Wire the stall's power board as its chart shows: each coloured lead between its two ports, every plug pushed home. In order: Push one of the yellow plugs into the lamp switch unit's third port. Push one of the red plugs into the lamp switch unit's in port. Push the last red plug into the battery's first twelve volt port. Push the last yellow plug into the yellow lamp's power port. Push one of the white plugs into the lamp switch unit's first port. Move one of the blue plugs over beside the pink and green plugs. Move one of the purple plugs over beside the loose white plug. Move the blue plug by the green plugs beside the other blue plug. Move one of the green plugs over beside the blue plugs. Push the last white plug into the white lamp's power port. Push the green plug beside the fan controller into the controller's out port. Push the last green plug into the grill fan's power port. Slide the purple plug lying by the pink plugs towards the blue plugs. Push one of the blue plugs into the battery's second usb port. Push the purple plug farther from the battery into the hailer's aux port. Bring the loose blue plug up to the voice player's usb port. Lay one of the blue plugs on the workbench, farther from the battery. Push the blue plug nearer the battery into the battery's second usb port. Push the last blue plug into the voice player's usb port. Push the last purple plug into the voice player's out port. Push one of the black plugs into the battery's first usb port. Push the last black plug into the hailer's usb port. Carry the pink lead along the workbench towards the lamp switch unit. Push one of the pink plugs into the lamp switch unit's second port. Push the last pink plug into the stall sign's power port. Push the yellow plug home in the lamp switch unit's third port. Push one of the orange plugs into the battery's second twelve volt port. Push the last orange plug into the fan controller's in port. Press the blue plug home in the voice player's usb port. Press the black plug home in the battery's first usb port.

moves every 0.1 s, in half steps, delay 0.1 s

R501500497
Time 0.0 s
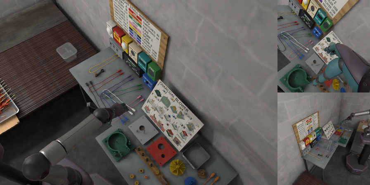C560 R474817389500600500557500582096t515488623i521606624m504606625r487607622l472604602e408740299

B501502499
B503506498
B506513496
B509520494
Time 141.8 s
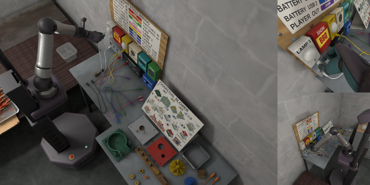C560 R437856577542563565582505442001t517535625i516557626m506545562r489543556l478542551e374759501

R511518506478536514500
R511520506478534514500
R512520508479532513500
R520518511484524509500
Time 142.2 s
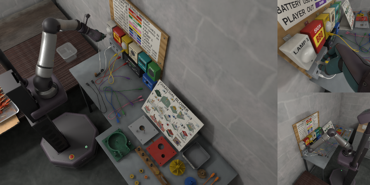C560 R439859578548573548569502427001t517535625i516557626m506545562r489543556l478542551e377764506

R524516516490516506500
R522512512
hold
hold
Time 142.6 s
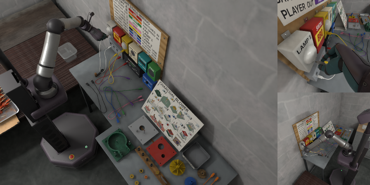C560 R443862580550578539562500421001t517535625i516557626m506545562r489543556l478542551e381771511

hold
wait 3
R504498500499500503500
R508498503497502503500
R510498504
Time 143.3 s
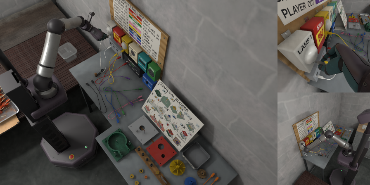C560 R443863580550578539562500421001t517535625i516557626m506545562r489543556l478542551e381772512

R510498504499502503500
R509498505501506502500
R505498507500510500500
R505498507500514500500t502514496i502486495
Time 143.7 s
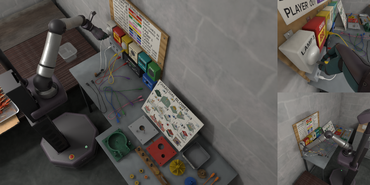C560 R445862581549579537561500421001t516535625i516557626m506545562r489543556l478542551e382773513

R505498507500514500500t503517495i503484494
R507500506t503519493i503482492
R507500506t504521492i504479491
R507498506t505523490i505476489
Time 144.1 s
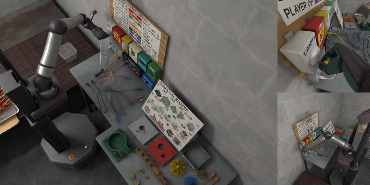C560 R445862582551579534555500417000t515536625i516557626m506545562r489543556l478542551e383776515

Rt505525490i505474488
hold
hold
R506502500t506529487i506470485
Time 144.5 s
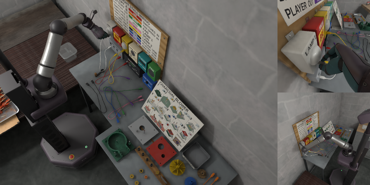C560 R445862582551579533554500416000t515536624i516557626m506545562r489543556l478542551e383777515

R509504501t506531485i507468482
Rt506532485i507467482
R510502504502502499500
R511500506502504499500
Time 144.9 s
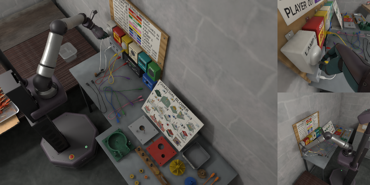C560 R445863582551579533554500416000t515537624i516557625m506545562r489543556l478542551e383777515

R512500508
R513500510500504500500
R514500512
R515500511502502499500t509532484
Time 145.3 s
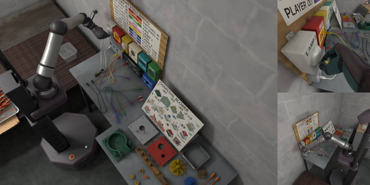C560 R446863583552579532553500415000t514537624i516557625m506545562r489543556l478542551e384778516

R513502510502502499500
hold
hold
Rt509530486
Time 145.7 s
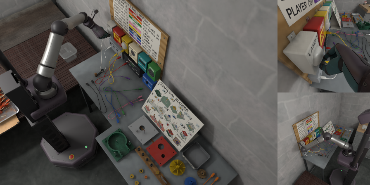C560 R446863583552579531551500414000t514538624i516558626m506545562r489543556l478542551e384779517

hold
Rt505531485
hold
Rt504524490i505474488
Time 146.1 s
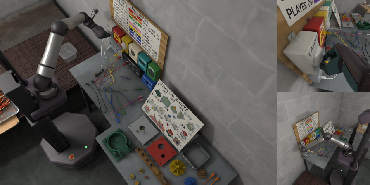C560 R447863583553579531551500414000t513538624i516558626m506545562r489543556l478542551e384780517

R504500500t503508498i502490497
R500500494500498500500t502498500i500501500
R498500490500490500500t502496500i500502499
R495496489499482498500t501495500i499504499
